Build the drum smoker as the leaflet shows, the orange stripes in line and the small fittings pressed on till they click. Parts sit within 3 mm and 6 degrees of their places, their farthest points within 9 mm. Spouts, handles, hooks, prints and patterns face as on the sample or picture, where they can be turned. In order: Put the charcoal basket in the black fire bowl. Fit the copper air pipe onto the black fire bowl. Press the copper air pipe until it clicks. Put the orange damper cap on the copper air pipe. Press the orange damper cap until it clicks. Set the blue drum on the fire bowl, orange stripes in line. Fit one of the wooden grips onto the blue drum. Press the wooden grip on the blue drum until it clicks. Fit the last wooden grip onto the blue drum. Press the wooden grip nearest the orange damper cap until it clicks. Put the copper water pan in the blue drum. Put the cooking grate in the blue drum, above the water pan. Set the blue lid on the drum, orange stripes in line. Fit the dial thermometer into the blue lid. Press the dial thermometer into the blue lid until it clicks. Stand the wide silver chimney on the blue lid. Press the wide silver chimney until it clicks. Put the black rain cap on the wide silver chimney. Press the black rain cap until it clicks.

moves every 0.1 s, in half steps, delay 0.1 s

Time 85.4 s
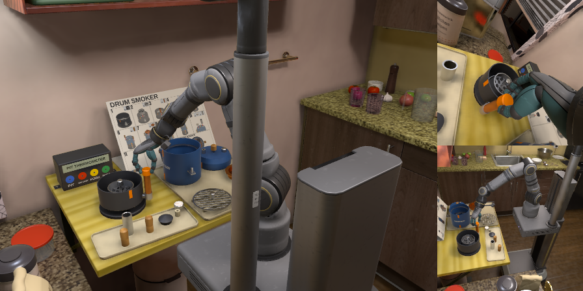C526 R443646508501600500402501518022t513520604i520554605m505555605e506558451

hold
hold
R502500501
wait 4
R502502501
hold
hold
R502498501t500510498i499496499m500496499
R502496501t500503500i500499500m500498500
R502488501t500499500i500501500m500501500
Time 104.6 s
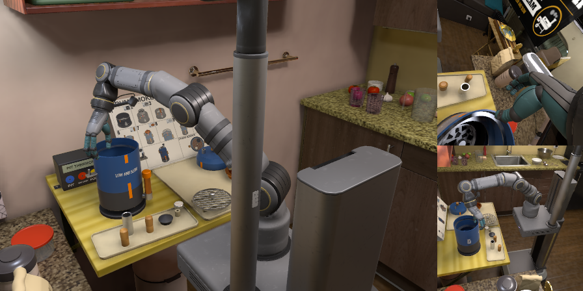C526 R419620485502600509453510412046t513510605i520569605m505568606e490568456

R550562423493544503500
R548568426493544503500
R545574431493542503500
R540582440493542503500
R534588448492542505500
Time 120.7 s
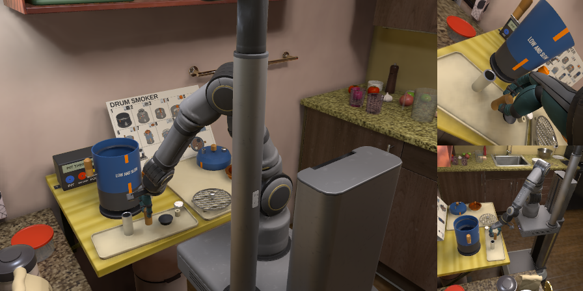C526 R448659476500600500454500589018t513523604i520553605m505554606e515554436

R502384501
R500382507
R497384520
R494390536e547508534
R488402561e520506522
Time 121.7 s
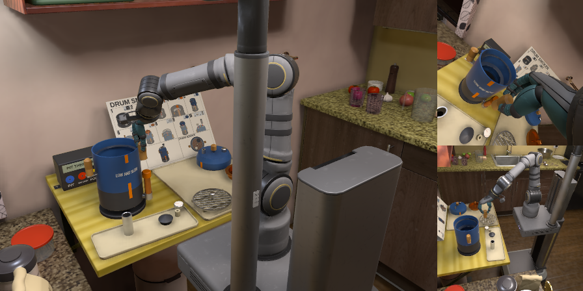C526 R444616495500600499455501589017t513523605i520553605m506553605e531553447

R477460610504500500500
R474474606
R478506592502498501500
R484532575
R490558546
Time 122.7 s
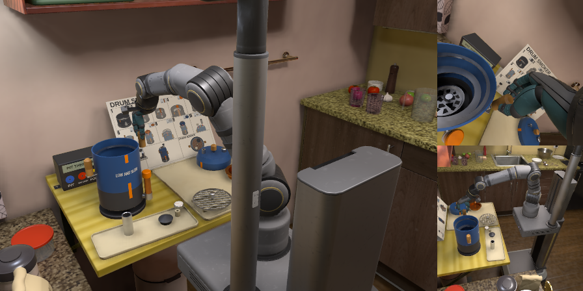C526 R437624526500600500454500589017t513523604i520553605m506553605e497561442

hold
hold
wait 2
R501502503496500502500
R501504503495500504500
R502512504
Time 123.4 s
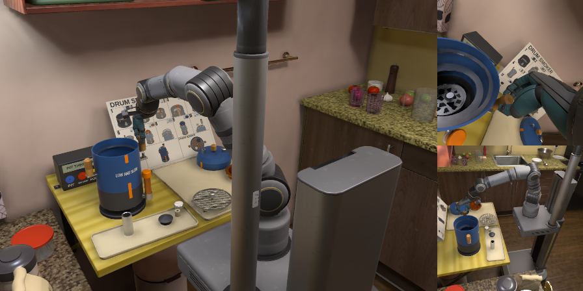C526 R438626526500600499454501589017t513523604i520553605m506553605e497561443

R501518503497500501500
R501526503
R502526501
R500524500
R502520501
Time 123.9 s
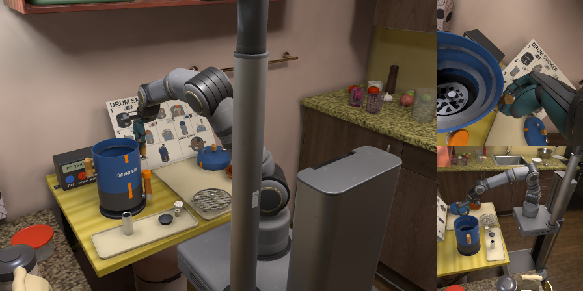C526 R437630526499600497454502589017t513523604i520553605m506553605e496562444

hold
R502506501
hold
hold
R501500503t500506499i500498500m500497500
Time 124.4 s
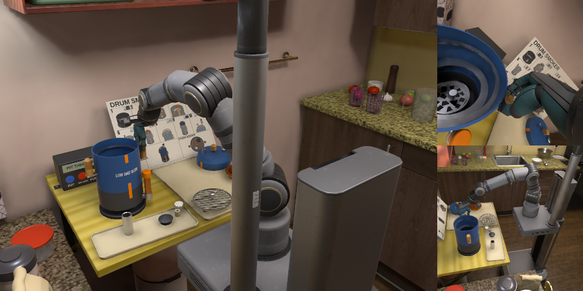C526 R437632526499600497454502589017t513523605i520552605m506553605e495562444

R501496503t500501500i500500501m500500501
R502486501t500499500i500501500m500501500
R502476501503500499500t500498500i500501499m500501499
R503468499t500498500i500502499m500502499
R502468497504500498500t500498500i500503500m500503500
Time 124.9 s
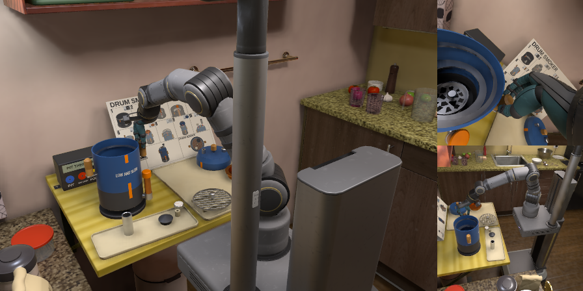C526 R438629526499600498454501589022t513520605i520554605m506555605e496561443

R502478497t500497500i500504500m500504500
Rt500498500i500504500
Rt500499500m500502500
hold
hold
Ri500501500
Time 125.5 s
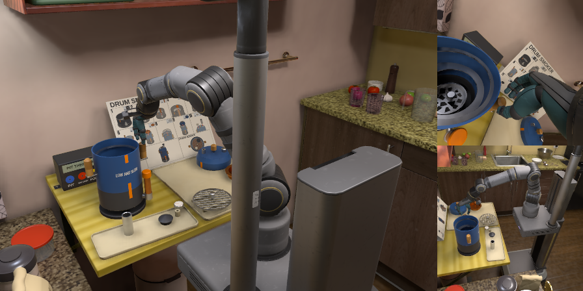C526 R438626525500600500454500589028t513518605i520559605m506559605e497561442

Rt500505499i500498500m500498500
Rt500507499i500496500m500496500
Rt500506500m500495500
Ri500496500m500495500
Rt500503500i500496500m500495500
Rt500504500i500496500m500495500
Rt500504500i500496500m500495500
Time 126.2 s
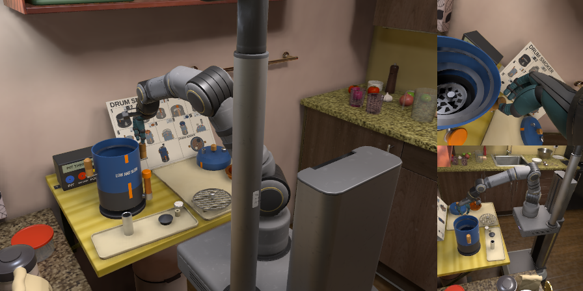C526 R438626525500600500454500589015t513525604i520553605m506552605e497561442

Rt500504500i500496500m500496500
Rt499504500i500496500
Ri500499500
Rt500506498i499497499m499497499
Rt500501500i499500500m500499500
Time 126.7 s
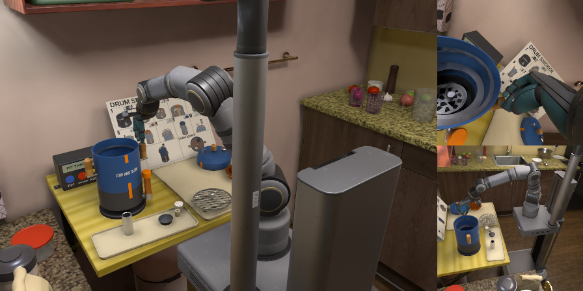C526 R438626525500600500454500589005t513530604i520549605m506548605e497561442

Rt501504499i499498500m500498500
R501506503t501507498i500497499m500497499
R499512502t500499500i501501500m500501500
R499516502i501500500
R500516500t499495502i500501501m500503501
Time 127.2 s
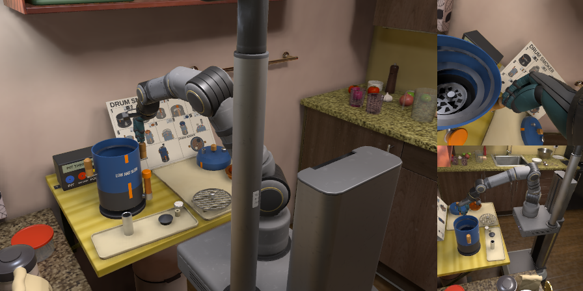C526 R438627526500600500454500589000t513536603i520547605m505545604e496561442

R500522500i500501500m500502501
R498526499t500499500i499499499m500500501
R497528501t501504499i499497499m500497500
R497526501t501506498i499496499m500496499
R500506500
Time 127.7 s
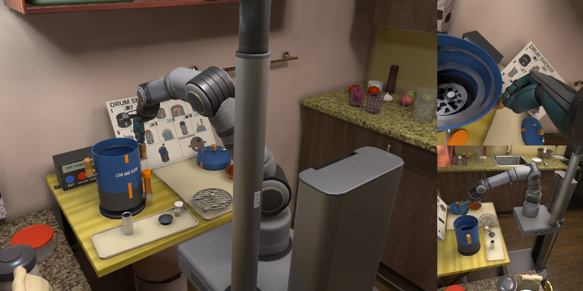C526 R438627526499600500454499589000t512537602i519546604m505544604e496561442

R502488501t501504499i500498499
R503484502t501500500i500499500m500499500
R503484502t500501500
Rt500494502i501501501m500503501
hold
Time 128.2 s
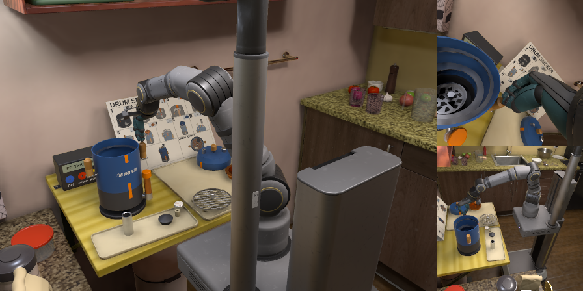C526 R438625525500600500454500589000t513537603i519546605m505544604e497560442

hold
hold
R515492507t500498500i500501500m500502500
R529488513t500493500i500507500m500507500
R555498525t500488500i500513500m500512500
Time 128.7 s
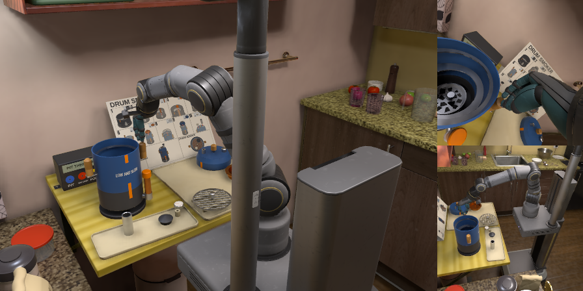C526 R438625526500600500454500589002t513532604i520547605m505547605e498560442

R576514533t500483500i500517500m500516500
R593528539t500486500i500514500m500514500
R603536543
R608542546
R611544545m500501500
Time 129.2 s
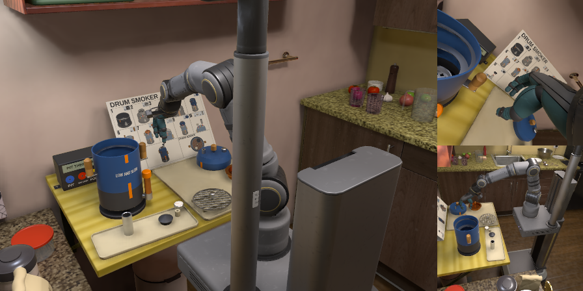C526 R458629534500600500454500589040t513514604i520566605m506566605e508557447

R611544545
R610542547
R610542547
R610542547
R611544545
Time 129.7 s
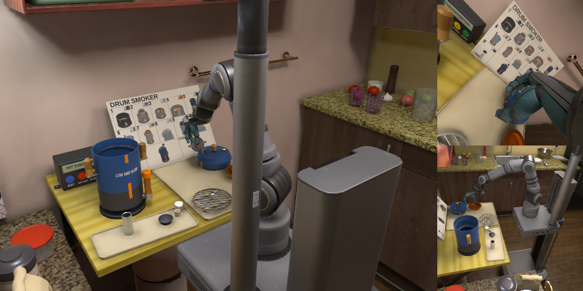C526 R481638544500600500454500589041t513513604i520566605m506567605e512557454

R611544545e512516552
R610544547e512522557
R610544547e514526561
R603544543e520528559
R592544538e521530558
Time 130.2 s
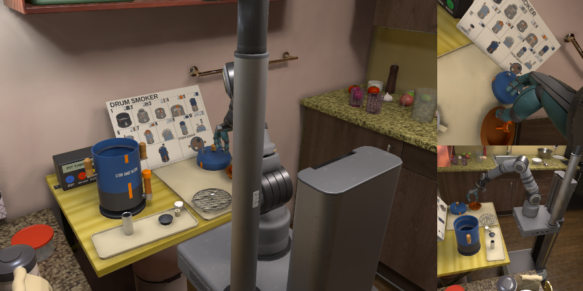C526 R510650555500600499454501589041t513513604i520566605m506567605e517562469

R568542528e517528548
R545538518e513524536
R521526508
R507512504
hold
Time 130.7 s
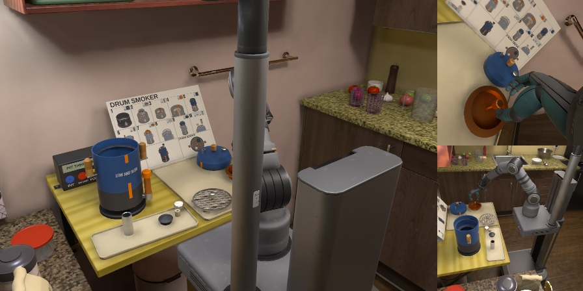C526 R522658560500600499454501589041t513513604i520566605m506567605e520567477

hold
hold
R500514500502500501500t500505500i500495500m500495500
R500530500
R500540500t500505500i500495500
R500538500t500504500i500495500m500496500
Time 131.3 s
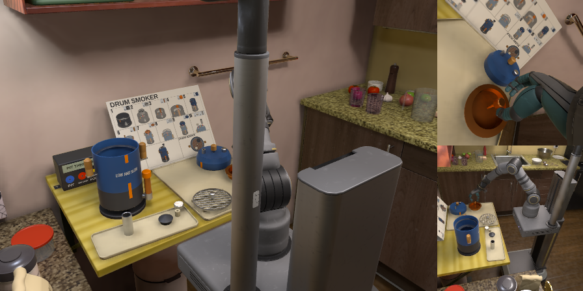C526 R522661560500600500454500589035t513515604i520563605m506563605e520567478

R500524500t500504500i500495500m500496500
R500510500t500504500i500495500m500496500
Rt500504500i500495500m500496500
Rt500504500i500495500m500496500
Rt500504500i500495500m500496500
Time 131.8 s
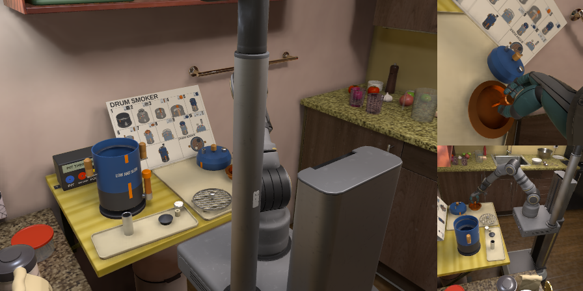C526 R522666560500600500454500589022t513522605i520555605m505557605e521569480

Rt500504500i500495500m500496500
Rt500504500i500495500m500496500
Rt499500500i499498500m500496500
R500496500t500499500i499500500m500495500
R500492500t500506499i499497499m500499500
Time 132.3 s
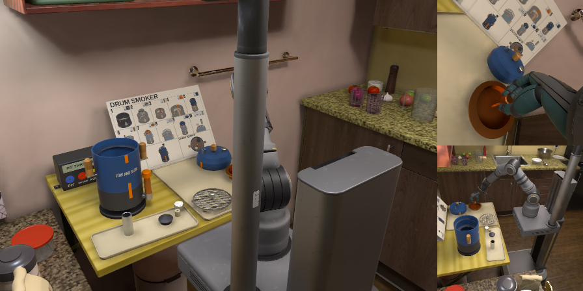C526 R522666560500600500454500589015t513524605i520551606m505552605e521569480

R500480500t501512497i499494498m500498498
R498466499
R489442495500498500500m500497498
R476422490500494500500t501511497i499493498m499495498
R451412477500486500500t501512497i499492498m499494498
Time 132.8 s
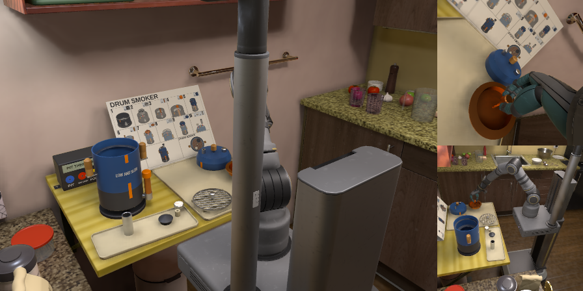C526 R521658560500600500453500589013t513526605i520550606m506552605e520565475

R428414465500478500500t502513496
R410422459500474500500t502514496m500494498
R402430453498472499500i498492497
R400436452498470499500
R398438451499468502500
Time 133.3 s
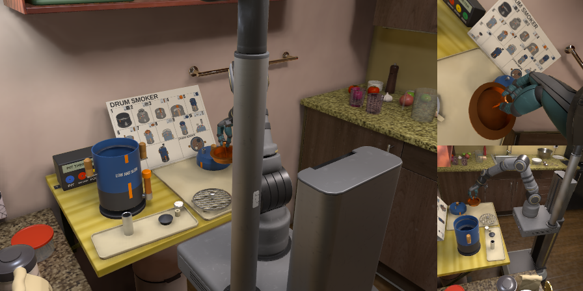C526 R505641552500600501440500580012t513526605i521549606m505552605e519559463

R397438453499468502500
R396438452499470502500
R396438452500470500500
R398440451500470500500
R397438453500470500500
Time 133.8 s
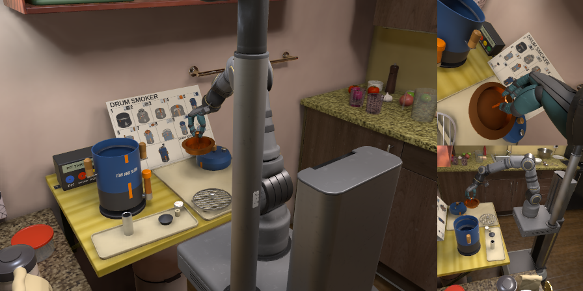C526 R480627540500600500422500563012t513526605i520549606m505551605e519555454

R399438454500470500500
R398438451499470502500
R398438451499470502500
R398438451499470502500
R397438453500468500500
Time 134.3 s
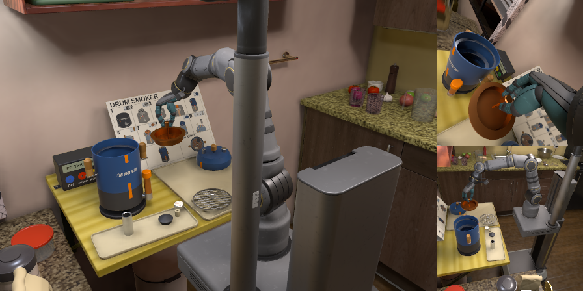C526 R456613529500600500409500542012t513526605i520549606m505551605e517555452

R397440453500468500500
R397442453500470500500e451518514
R402450453499472502500
R407466457499474502500
R423496464499478502500
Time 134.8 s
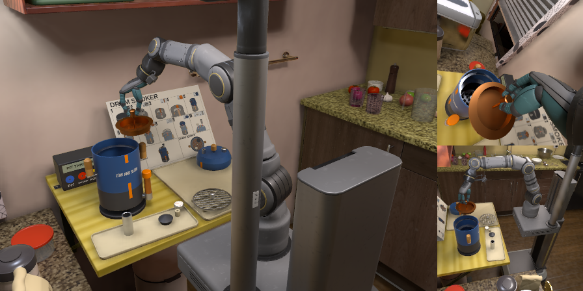C526 R432599517500600500402500518012t513526605i520549606m505551605e507558455

R441526473500484500500
R466560483500488500500
R485580493
R498580499
R502564501
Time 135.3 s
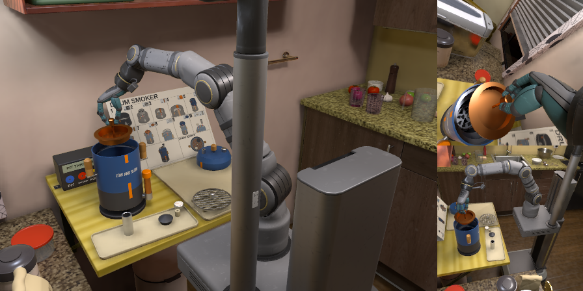C526 R419607511500600500400500505012t513526605i520549606m505551605e501562457

R502538501
hold
hold
hold
hold
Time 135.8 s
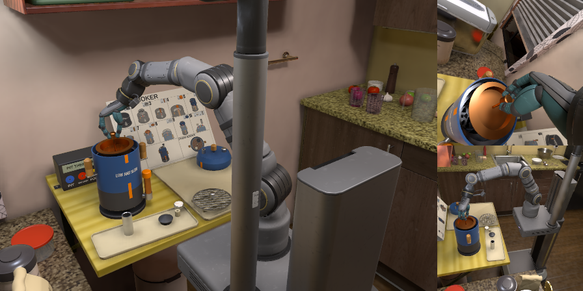C526 R419616511500600500400500505012t513526605i520549606m505551605e501562457

hold
Rt503514495
hold
hold
R503498502495498504500
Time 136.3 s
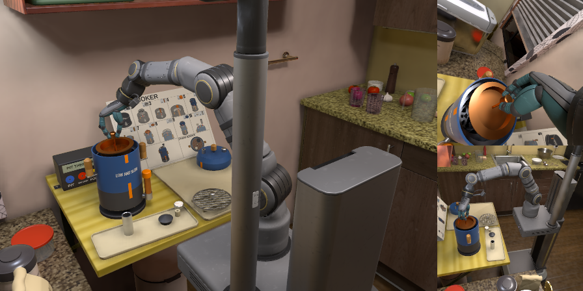C526 R419616511500600500400500505011t513526604i521549606m505551605e501562457

R505502503492498505500
R505510503492500505500
R502518501
R502526501
R500532500
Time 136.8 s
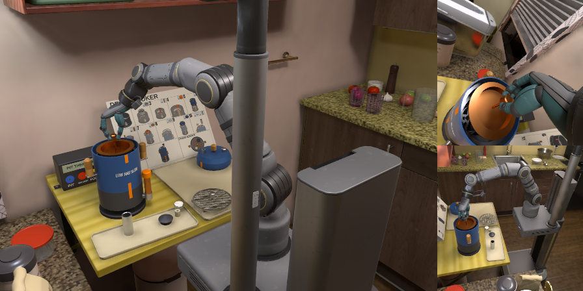C526 R420618511497600496400498505011t514526604i521549606m505551605e501563458

R502540501
R502546501
R502550501
R502548501
R502542501
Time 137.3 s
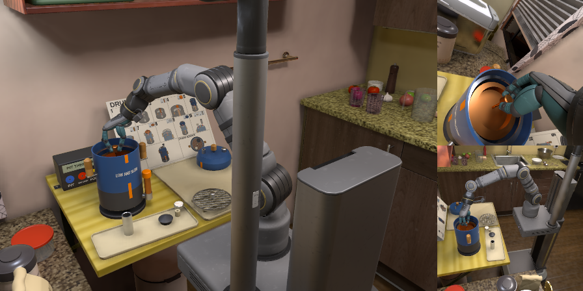C526 R420630511497600496400498505011t514526604i521549606m505551605e500564460

R502534501
R502526501
R502520501
hold
hold
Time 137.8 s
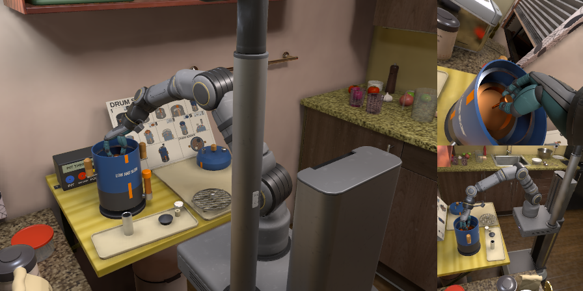C526 R420636511498600496400498505011t514526604i521549606m505551605e499565461

hold
R500502500t501513496i498491497m500494497
R500506500
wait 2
Rt501510498i498494498m500496499
R501502503t500503499i499498499m500499499
R501498503t500499500i500501500m500501500
R501492503i500501500m500501500
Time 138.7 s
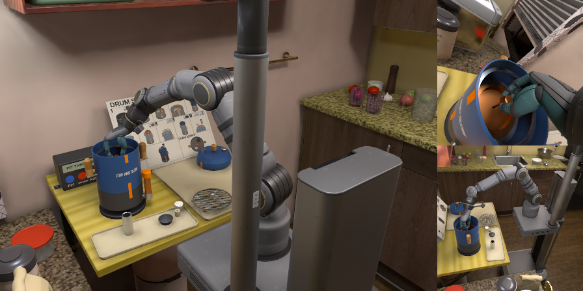C526 R420636511497600496400497505013t513525605i520550606m506551605e499565462

R502474501t500499500i500502500m500502500
R502452501t500498500i500502500m500503500
R504428500502496501500t500495500i500507500m500506500
R509414501500492500500t500490500i500513500m500511501
R527416502500488500500t500490500i500513500m500511501
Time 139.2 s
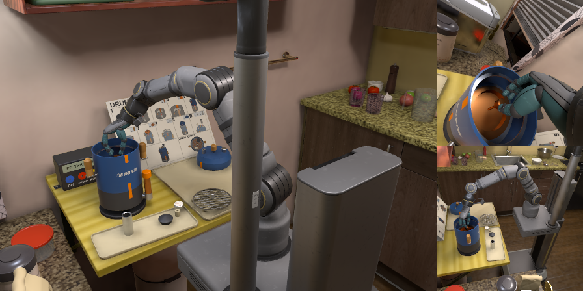C526 R420629511497600496400497504019t513522605i520553606m506555605e500564460

R549432504500484500500m500508500
R577462505500482500500
R600492505501480498500
R613518507501478498500
R619534505501476498500
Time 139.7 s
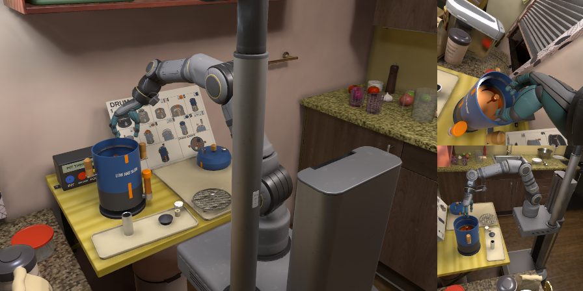C526 R435616512498600497401498490041t513512605i520566606m506566605e510558457

R619542505501474498500
R621544506501474498500
R621544506501474498500
R621544506501474498500
R619544505501476498500e512500507
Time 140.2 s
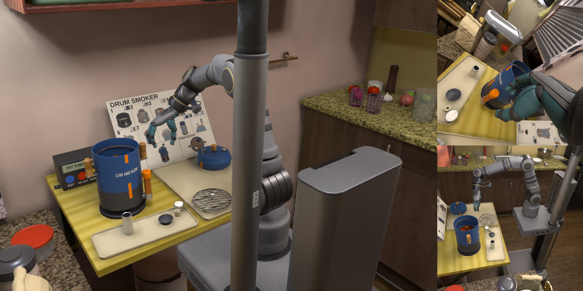C526 R460625513499600498404498472041t513512605i520566606m506566605e517556456

R619546505501476498500
R613554504501476498500
R605568506501474498500
R584586505501476498500
R561600505501478498500
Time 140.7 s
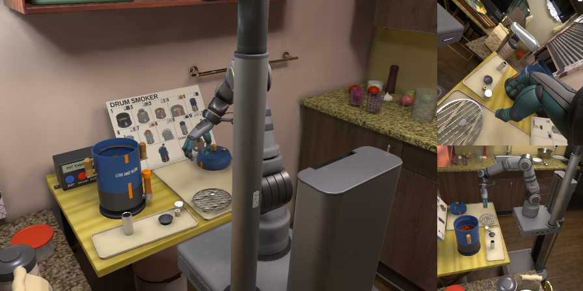C526 R487637514499600499412499453041t513512605i520566606m506566605e519557460

R534608502501484498500
R513604501500490500500
R503588499
R500566500
R500538500501500498500
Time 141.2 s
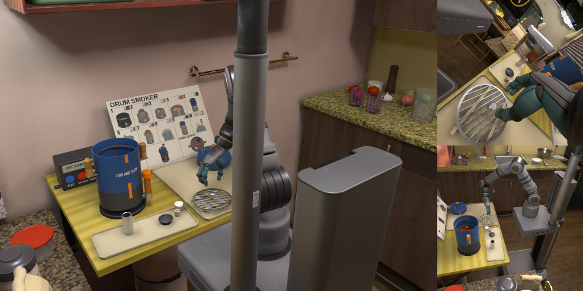C526 R496660515499600499418499443041t513512605i520566606m506566605e516564472

hold
hold
hold
R501514503t500504500i500496500m500497500
R502530504t500506500i500494500m500495500
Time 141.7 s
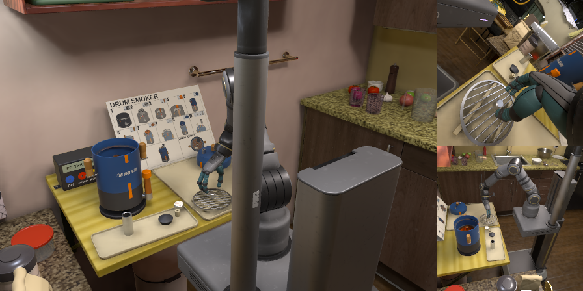C526 R496665515500600500418500443041t513512605i520566606m506566605e515566475

R502540504t500506500i500494500
R502538501t500505500i500493500m500495500
R500524500t500505500i500493500m500495500
Rt500504500i500493500m500495500
Rt500505500i500493500m500495500
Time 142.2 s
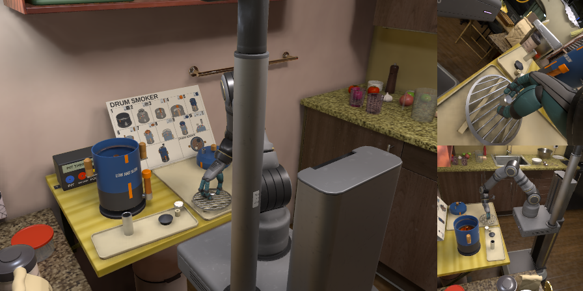C526 R496673515500600500418500443024t513520605i520556606m506559605e514570479

Rt500505500i500493500m500495500
Rt500505500i500493499m500495500
Rt499505500i499492499m500495500
Rt500500499i499498499m500495500
Rt500503499i499498499m500499500
